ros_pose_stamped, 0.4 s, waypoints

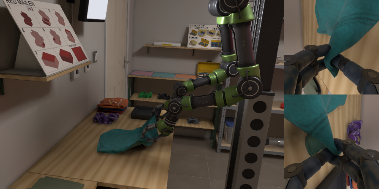R 421 -148 113, 83 0 -56, 56 0 83, 0, tips 0 -3 145, 12 7 148, -12 0 145. L 427 186 108, 83 0 -56, -56 0 -83, 0, tips 0 5 145, 12 -9 146, -12 -8 147. Base. Camera 262 1415 678, 15 -95 -27, -99 -17 4
right_pose: {position: {x: 0.4213, y: -0.1483, z: 0.1125}, orientation: {x: 0.623, y: 0.626, z: 0.333, w: 0.332}}
right_gripper: {position: 0.0000}
right_thumb: {thumb_x: 0.0000, thumb_y: -0.0033, thumb_z: 0.1452}
right_index: {index_x: 0.0115, index_y: 0.0069, index_z: 0.1482}
right_middle: {middle_x: -0.0115, middle_y: -0.0001, middle_z: 0.1446}
left_pose: {position: {x: 0.4275, y: 0.1860, z: 0.1080}, orientation: {x: -0.626, y: 0.622, z: -0.332, w: 0.332}}
left_gripper: {position: 0.0000}
left_thumb: {thumb_x: 0.0000, thumb_y: 0.0047, thumb_z: 0.1455}
left_index: {index_x: 0.0115, index_y: -0.0091, index_z: 0.1456}
left_middle: {middle_x: -0.0115, middle_y: -0.0079, middle_z: 0.1468}
base: {forward: 0.0000, left: 0.0000, turn_left: 0.000}

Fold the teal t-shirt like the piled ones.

right_pose: {position: {x: 0.4525, y: -0.1532, z: 0.1625}, orientation: {x: 0.613, y: 0.617, z: 0.349, w: 0.350}}
right_thumb: {thumb_x: 0.0000, thumb_y: 0.0189, thumb_z: 0.1323}
right_index: {index_x: 0.0115, index_y: -0.0149, index_z: 0.1370}
right_middle: {middle_x: -0.0115, middle_y: -0.0121, middle_z: 0.1383}
left_pose: {position: {x: 0.4686, y: 0.1828, z: 0.1480}, orientation: {x: -0.629, y: 0.630, z: -0.322, w: 0.321}}
left_thumb: {thumb_x: 0.0000, thumb_y: -0.0180, thumb_z: 0.1321}
left_index: {index_x: 0.0115, index_y: 0.0059, index_z: 0.1389}
left_middle: {middle_x: -0.0115, middle_y: 0.0114, middle_z: 0.1374}
base: {forward: 0.0001, left: -0.0002, turn_left: 0.001}
